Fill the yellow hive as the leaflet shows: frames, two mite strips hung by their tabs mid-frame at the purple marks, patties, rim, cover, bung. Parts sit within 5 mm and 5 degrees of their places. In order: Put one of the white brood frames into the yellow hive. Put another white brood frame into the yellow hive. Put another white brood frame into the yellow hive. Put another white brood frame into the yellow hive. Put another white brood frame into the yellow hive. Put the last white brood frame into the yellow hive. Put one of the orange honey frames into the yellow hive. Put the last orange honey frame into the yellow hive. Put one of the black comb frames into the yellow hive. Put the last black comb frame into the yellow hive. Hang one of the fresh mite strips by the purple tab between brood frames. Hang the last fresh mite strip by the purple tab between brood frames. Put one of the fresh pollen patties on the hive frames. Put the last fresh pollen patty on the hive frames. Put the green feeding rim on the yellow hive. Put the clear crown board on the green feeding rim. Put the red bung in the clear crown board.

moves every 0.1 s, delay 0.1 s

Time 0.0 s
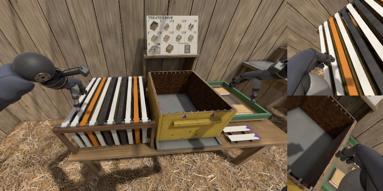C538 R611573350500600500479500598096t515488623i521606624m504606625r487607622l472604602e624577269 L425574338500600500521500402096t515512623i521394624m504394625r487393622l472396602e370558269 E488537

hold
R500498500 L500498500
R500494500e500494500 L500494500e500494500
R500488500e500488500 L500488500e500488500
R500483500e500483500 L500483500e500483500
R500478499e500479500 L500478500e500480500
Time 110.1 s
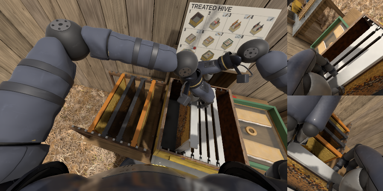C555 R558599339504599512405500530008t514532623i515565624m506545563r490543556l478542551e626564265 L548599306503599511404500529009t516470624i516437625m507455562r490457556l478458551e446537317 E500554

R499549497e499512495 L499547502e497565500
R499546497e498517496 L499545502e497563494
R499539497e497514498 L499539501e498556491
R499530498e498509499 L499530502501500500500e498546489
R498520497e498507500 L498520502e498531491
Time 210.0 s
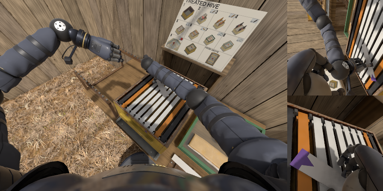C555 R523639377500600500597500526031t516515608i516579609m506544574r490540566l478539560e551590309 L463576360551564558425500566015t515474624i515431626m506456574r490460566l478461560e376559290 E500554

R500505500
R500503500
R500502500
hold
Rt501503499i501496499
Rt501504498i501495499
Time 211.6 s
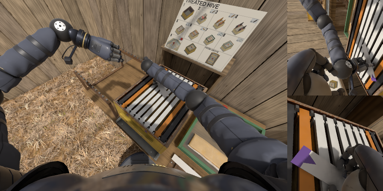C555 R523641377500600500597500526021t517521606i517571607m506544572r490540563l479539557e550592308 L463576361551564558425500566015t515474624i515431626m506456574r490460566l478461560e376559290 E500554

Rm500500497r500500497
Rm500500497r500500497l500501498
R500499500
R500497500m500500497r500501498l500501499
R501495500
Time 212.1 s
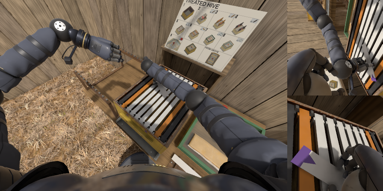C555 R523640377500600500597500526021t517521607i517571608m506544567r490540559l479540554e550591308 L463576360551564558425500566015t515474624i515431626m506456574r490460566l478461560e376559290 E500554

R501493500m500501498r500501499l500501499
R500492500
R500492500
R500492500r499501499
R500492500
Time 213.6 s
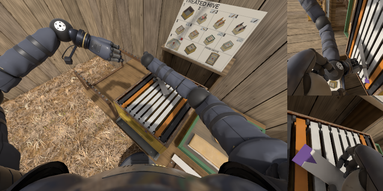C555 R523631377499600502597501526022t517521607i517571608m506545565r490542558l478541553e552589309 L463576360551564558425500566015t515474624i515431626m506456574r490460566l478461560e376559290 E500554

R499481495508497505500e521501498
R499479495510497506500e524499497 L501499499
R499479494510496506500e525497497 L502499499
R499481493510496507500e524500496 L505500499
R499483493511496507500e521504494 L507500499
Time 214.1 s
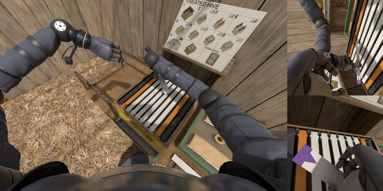C555 R522621375488598518594505533022t517521607i517571608m506545565r490542558l478541553e563590308 L464576360551564558425500566015t515474624i515431626m506456574r490460566l478461560e376559290 E500554

R498486494512496507500 L510499498
R498487494512495508500 L513498498
R498489493513495508500 L515498497
R498491493513495508500 L516498497
R498492493513495508500 L516499497
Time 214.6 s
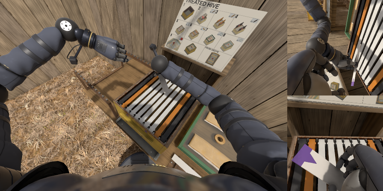C555 R520614372473588538590510542022t517521607i517571608m506545565r490542558l478541553e574593303 L470575359551564558425500566015t515474624i515431626m506456574r490460566l478461560e378559293 E500554

R498491493514495508500 L516499497
R498492493514495509500 L517499497
R498493493513496509500 L518499497
R498494493513496508500 L519499497e508495508
R498494493514495508500 L519499497
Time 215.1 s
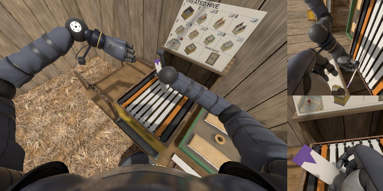C555 R518609369456571555584511553022t517521607i517571608m506545565r490542558l478541553e584598295 L479574358551564557425500566015t515474624i515431626m506456574r490460566l478461560e382559296 E500554

R498496493514495508500 L519500497
R498497493513495508500 L520501496
R498497494513495508500 L521501496
R498497494514495509500 L522502496
R498499494514495509500 L523503496
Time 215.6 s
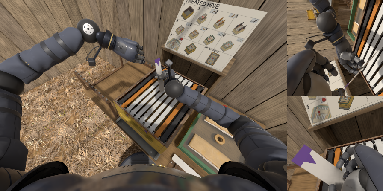C555 R517606366442548565577509563022t517521607i517571608m506545565r490542558l478541553e592603285 L490575356551564557425500566015t515474624i515431626m506456574r490460566l478461560e387558301 E500554

R498500494514495508500 L523502496e512496509
R498500494513495508500 L523502496e514496510
R497500493513495508500e503514476 L523502496e514498509
R497499494513496508500e496519472 L522503497e514498509
R497500495512496508500e492521471 L520503497
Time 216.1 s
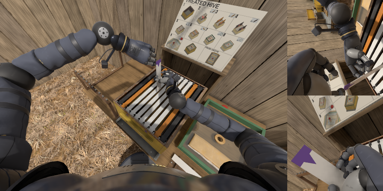C555 R515604362430522568570504571022t517521607i517571608m506545565r490542558l478541553e597608273 L503576354551564558425500566015t515474624i515431626m506456574r490460566l478461560e394557306 E500554

R498500496509497506500e492517477 L515502497
R499500497506498504500e493512484 L509501498
R500500499 L504500499
hold
R500500500501500500500
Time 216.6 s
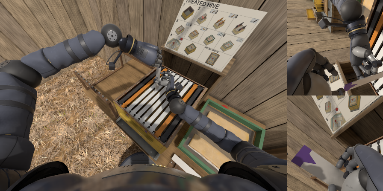C555 R514604361426508567567500574022t517521607i517571608m506545565r490542558l478541553e594616263 L508577353551564558425500566015t515474624i515431626m506456574r490460566l478461560e398556309 E500554

hold
hold
L502503503t500497500i500505500
L504506506499500499500t500496500
L506509509t500496500
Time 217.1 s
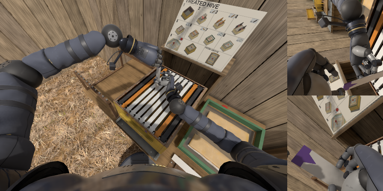C555 R514604361426508567567500574022t517521607i517571608m506545565r490542558l478541553e594616262 L509578354551564558425500566013t515473624i515433626m506456574r490460566l478461560e399557309 E500554

L507511511499500498500t501496499i501506498
L508511510t500499500i500501500
L507509508i500499500
L505506506500500500500
L504505504
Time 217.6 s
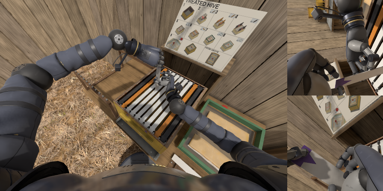C555 R514604361426508567567500574022t517521607i517571608m506545565r490542558l478541553e594616262 L513583359552564556425503566008t515469624i515436626m506456574r490460566l478461560e403561311 E500554

hold
hold
hold
Lt500496500i500504500
hold
Lt500496500i500504500
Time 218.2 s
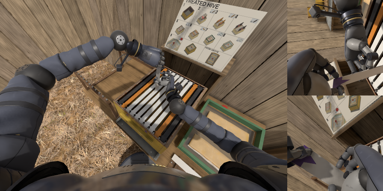C555 R514604361426508567567500574022t517521607i517571608m506545565r490542558l478541553e594616262 L513584360552564556425503566005t515468624i515438626m506456574r490460566l478461560e405562311 E500554

Lt500496500i501504500
Lt500496500i501504500
Lt500496500i501504500
Lt500496500i500504500
Lt500496500i500505500
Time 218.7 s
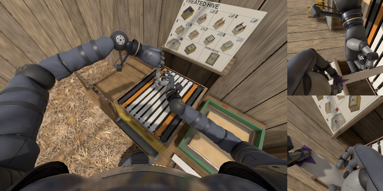C555 R514604361426508567567500574022t517521607i517571608m506545565r490542558l478541553e594616262 L513584360552564556425503566000t515462624i517444626m506456574r490460566l478461560e405562311 E500554

Lt500496500
Lt500494498i501508497m500500499r500500499l500500499
Lt502486494i503515493m500500497r500500497l500500497
Lt502480491i504521490l501500497
Lt502480491m500500497r500500497
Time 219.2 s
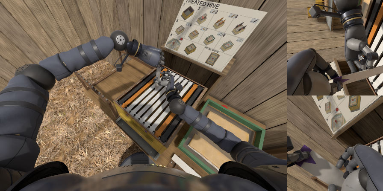C555 R514604361426508567567500574021t517521607i517571608m506545565r490542558l478541553e594616262 L513584360552564556425503566000t516459624i517448625m506456572r490460564l478461558e405562311 E500554

R498500501 L498501502m500500497r500500497l501499498
R496502503e492505500 L496502504m500500497l501499498
R493504506e485510498 L493505506m500500497r500500497l500500498
R490507509e480513497 L490507508m500500497l500500498
R491510508e479514494 L491510508m500500497r500499497l500500498
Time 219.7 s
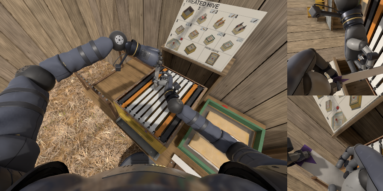C555 R512605363426508567567500574021t517521607i517571608m506545565r490542558l478541553e590618262 L511585362552564556425503566000t516458624i517447625m506456568r490460560l479460554e404563311 E500554

R495512504e481513489 L494513505
R499514501e482513485 L498514502m500500497r500499498l500499498
R500515500e485510486 L500515500
R500514499e490507489 L501514499
R500511499e491506490 L500511500m500499499r500499499l500499499
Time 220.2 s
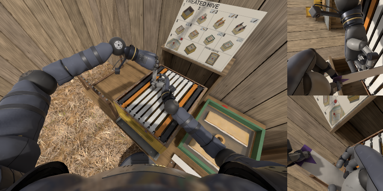C555 R510613365426508567567500574021t517521607i517571608m506545565r490542558l478541553e580625257 L509593364552564556425503566000t516458624i517447625m506456563r490459557l478459552e404567310 E500554

R501507500e493505493 L500507500
Rt499502499i501494497r500501500e497502497
R500500500
hold
L500500500
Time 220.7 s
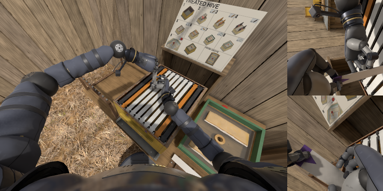C555 R510615365426508567567500574022t517521607i517571608m506545565r490542558l478541553e578626254 L509595364552564556425503566000t516458624i517447625m506455563r490458556l478458551e404568309 E500554

Rt499501500i500497499
Rt500501500i500500501
Rt500498500i500502500
Rt500496500i500506500m500500501r500499501l500500501
Rt499493502i499508501m500499502r500500502
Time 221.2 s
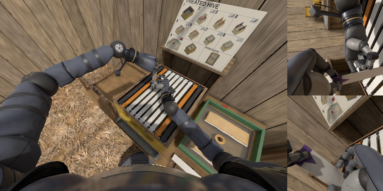C555 R510615365426508567567500574023t517520607i517572608m506545565r490542558l478541553e578626254 L509595364552564556425503566000t516458624i517448625m506455563r490458556l478458551e404568309 E500554

Rt499489510i499509509m500499505r500500502l500499502
Rt499492509i499506508m500500506r500500502
Rt499496505i499505506m500500506r500500502l501498503
Rt498498502m500500504r500500502l501499503
Rt500499501r500500502l501499503
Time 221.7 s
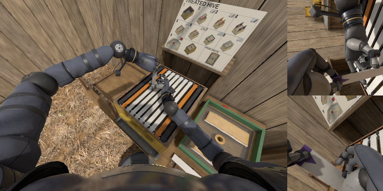C555 R510615365426508567567500574039t515509616i515584617m506544572r490542561l479539556e578626254 L509595364552564556425503566000t516458624i517448625m506455563r490458556l478458551e404568309 E500554

R502500497m500500501r500500502
R507500494m500500501r500500502l500500502
R513500489499500500500r500500502
R518501484496501501500
R520502482493503502500r500499501
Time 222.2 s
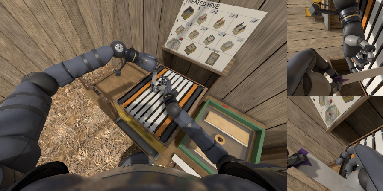C555 R514615361426509567567501574041t515508617i515585618m506544574r490542565l479539559e581626251 L509595364552564556425503566000t516458624i517448625m506455563r490458556l478458551e404568309 E500554

R519504483489504503500
R517505484486504504500r500499501e520490495
R516505485486504504500e519490497
R513504487488504503500e513493498
R508502491492503501500e508496499
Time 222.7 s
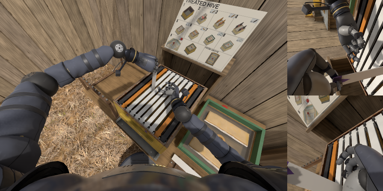C555 R523618352430519569572521567041t515508617i515585618m506544574r490540566l479539559e591622246 L509595364552564556425503566000t516458624i517448625m506455563r490458556l478458551e404568309 E500554

R504501495496501501500
R502501499498500500500
hold
R499500500500500500500
hold
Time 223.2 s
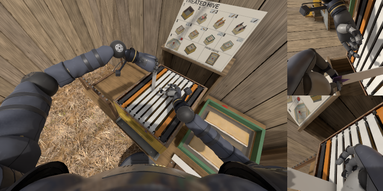C555 R525618351431523569573525564041t515508617i515585618m506544574r490540566l479539559e594620246 L509595364552564556425503566000t516458624i517448625m506455563r490458556l478458551e404568309 E500554

hold
Rt504502501i500504501m500500501
Rt529517501i501515501m500499515r500499507l500500501
Rt550538492i505536495m498529545r499507532l500499513
Rt550557476i510548482m497582543r494547553l493522540
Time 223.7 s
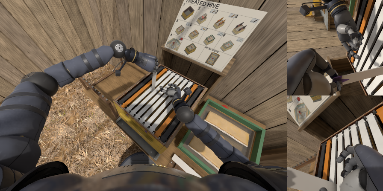C555 R525619351431523569573525564037t535518619i516597619m506542586r490539571l478539561e593620246 L509595364552564556425503566000t516458624i517448625m506455563r490458556l478458551e404568309 E500554

Rt524566463i508534484m499600511r494592531l483566536
Rt494558464i506515490m501572484r494589498l479577511
Rt482535478i503508492m501528483r497550481l486554487
Rt487513493i501502498m500505495l497515491
Rt494495506i494480516m499479512r500494504l499503497 Li504520491
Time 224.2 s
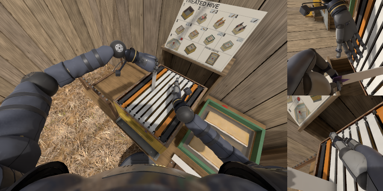C555 R525619351431522569573525564029t563600575i526641599m504647608r483638604l458616592e593620246 L509595364552564556425503566000t516458624i517448625m506455563r490458556l478458551e404568309 E500554

Rt492479513i491446529m499432515r502457517l502484509 Lt502482491i504519491
Rt482466513i492420522m501406481r505414498l511444508 Lt503482491r500499500
Rt471458502i497435507m503427454r506417460l519427478
Rt472466494m502469455r505453451l514447459 Li504518492
Rt481478493i501490498m501494479l509484464 Li504517492
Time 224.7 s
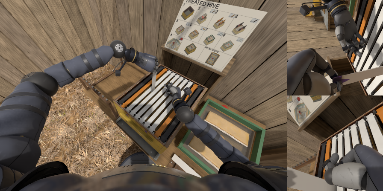C555 R525619351431523569573525564000t536561587i516557627m505545586r489543587l472544585e593620246 L509595364552564556425503566000t516459623i517448625m506455563r490457556l478458551e404568309 E500554

Rt493491496i500497499l502499485
Rt496497497i500497499r500500494l501500495 Lt502482492
R499500501i500496499 L500503499
R496500503t499499499 L500508499i504518492
R492500506t499499499 L501514499500501500500
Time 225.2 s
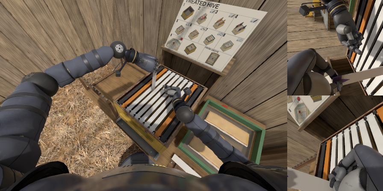C555 R525619351431523569573525564000t522545581i517549625m506543574r490540567l478539560e593621246 L509596364552564556425503566000t516459623i516448625m506455563r490457556l478458551e404569309 E500554

R489501508 L501520500500502500500t503481492e503509499
R488501509 L501523499
R488501509 L501523499500501500500i504519491
R488501509 L502524498500502500500
R488501508 L502523499500502500500
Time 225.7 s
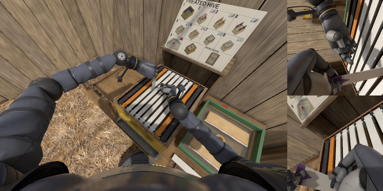C555 R519619355431522569573525564000t521544580i517548625m506543574r490540566l478539559e587623250 L510607363554564555427503568000t516459623i517448625m506455563r490457556l478458551e405574308 E500554

R489501508 L501521499
R491501506 L501517499500501500500
R494501504 L501511499
Re499499504
L500500500
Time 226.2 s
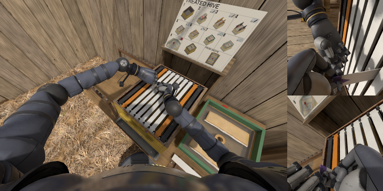C555 R514620359431523569573525564000t521544580i517548625m506543574r490540566l478539559e582625254 L511616363555564554428503569000t516459623i517448625m506455563r490457556l478458551e407580307 E500554

Ri500499500
hold
R499500501
R499501504
R498502505
R497502505
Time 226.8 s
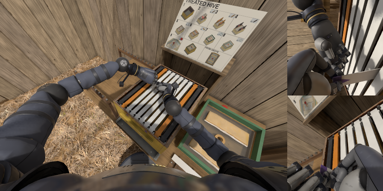C555 R514620360431522569573525564000t521544580i517546624m506543574r490540566l478539559e582625255 L511616363555564554428503569000t516459623i517448625m506455563r490457556l478458551e407581307 E500554

R496501504i500502501
R497500503
R497500503i499503501
R498499502
Ri499504501
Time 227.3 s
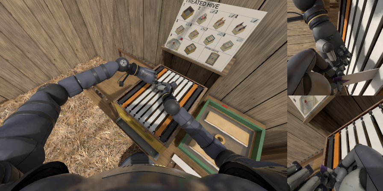C555 R513621361431523569573525564000t521544580i518546624m506543574r490540566l478539559e580625256 L510616363554564554428503569000t516460624i517449625m506455563r490457556l478458551e407580307 E500554

hold
Ri499504501
R499500500
R501500499
R502501498i499505502
R502502499 Lt502479491i503517492
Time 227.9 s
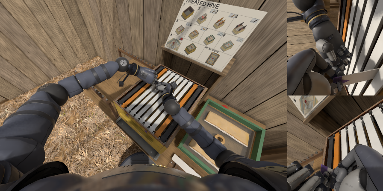C555 R513621361431523569573525564000t521544580i518546624m506543574r490540566l478539559e580625256 L511616363555564554428503569000t516460624i517449625m506455563r490457556l478458551e407580307 E500554

R500502500i499505502
R498502502
R497501503
R497500503i500502501
hold
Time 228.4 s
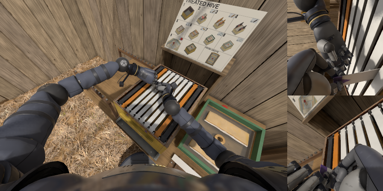C555 R513621361431523569573525564000t521544580i517548625m506543574r490540566l478539559e580625255 L511616363555564554428503569000t516460624i518449625m506455563r490457556l478458551e407581307 E500554

hold
hold
R497500502i499501500
R496500503
R495499503i500501500
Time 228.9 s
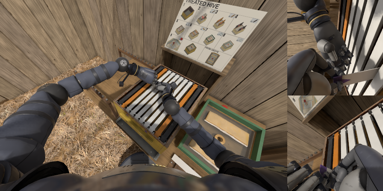C555 R513621361432523569573525564000t521544580i517548625m506543574r490540566l478539559e580625256 L510616363555564554428503569000t517460624i518449625m506455563r490457556l478458551e407581307 E500554

R495499503
R495499503
hold
hold
R499499499
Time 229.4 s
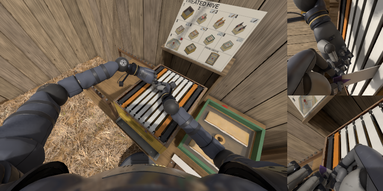C555 R513622362432523570573525563000t521544580i517548624m506543574r490540566l478539559e579625256 L510616363554564554428503569000t517460624i518450625m506455563r490457556l478458551e407580307 E500554

R502499496e506498498
R508499491e512496494
R515498486i500499500e517495487
R523496480i500499500e524493480
R526495478i500497499e527490478
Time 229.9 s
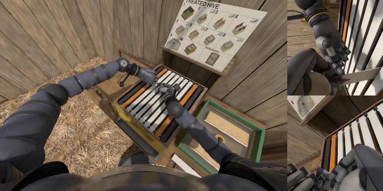C555 R517621357432523569573525564000t521544580i517549625m506543574r490540566l478539559e584624253 L511616362555564554428503569000t517458623i518448625m506455563r490457556l478458551e407581307 E500554

R521496482i500499500e523491482
R514497488
R506498495
hold
hold
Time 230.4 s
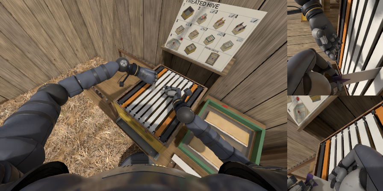C555 R525619350431523569573525564000t521544580i517548625m506543574r490540566l478539559e593620245 L511616363555564554428503569000t517458623i518448625m506455563r490457556l478458551e407581307 E500554

R500500499
hold
Rt499501508i499508502 Lt503480492i502519491
Rt498492529i498527504
Rt496468542i498545502
Rt495449532i499547498l501500500
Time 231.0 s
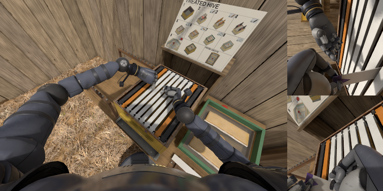C555 R525619350431523569573525564000t520544593i516557627m506543574r490540566l478539559e593620245 L511616363555564554428503569000t516458624i517448625m506455563r490457556l478458551e407581307 E500554

Rt497456513i500533495
Rt498474499
hold
Lt503481491i504518491
Rt500505501i500496501 L500499500t503482491i504517491
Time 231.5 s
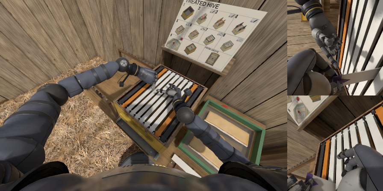C555 R525619350431523569573525564070t515489624i515605624m506543574r490540566l478538559e593620245 L511616363555564554428503569000t516458624i517448625m506455563r490457556l478458551e407581307 E500554

R500497501502500500500t500512501i500489502 L500493500t503481491i504519492
R500495501503499500500t500514499i500487501 L500485500e497489503
R500492501505499500500t500512496i500487495 L500477500e497484505
R499489501507498500500t500510490i500489490 L500471500500501499500e497485504
R499488501507498500500t500504494i500495492 L500468500
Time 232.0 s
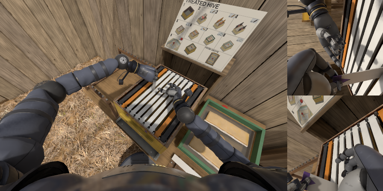C555 R525617351431520569572522566047t515504623i515589624m506543574r490540566l478538559e594620244 L511610363555564554428503569000t516458623i516448625m506455563r490457556l478458551e406577308 E500554

R500488501507498499500t500503494i500497493 L499467501
R500488501508498499500t500503498i500499500 L499468500
R499489501508498500500t500506498i500495500m500500497r500500497l501501498 L500468500500501499500
R498489502507498500500t500500498i500500499m500501500r500501500l500501500 L501469500e500484504
R497488504507498500500m500500501r500500501l500500501e493504499 L502472499e500484504
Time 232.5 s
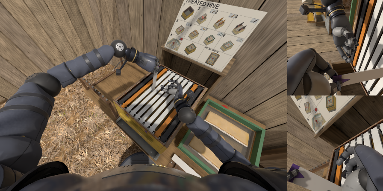C555 R525611351428511569569512571035t515513614i515581616m506543574r490540565l479539559e593621243 L511593363556563553429504570000t516458623i516448625m506455563r490457556l478458551e405569310 E500554

R494487507508498500500e486508499 L504480496e500488503
R491488508508498500500i500501499e484509502 L506488494
R491489508507498500500e487507505 L506493494
R493491507505498500500 L505495495
R496496504503499500500 L504498497500500499500
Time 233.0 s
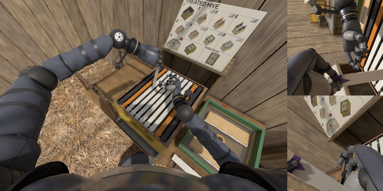C555 R521604355425501567567502575037t515511613i515582613m506543574r490540566l478539560e587624244 L513583361557563553429504571000t516458623i516447625m506455563r490457556l478458551e406563311 E500554

hold
hold
R500499500
Rt500503496i500497496 Lt503481493i504520491
R497500503501499500500t500503500i500497500m500500499r500500499l501500499
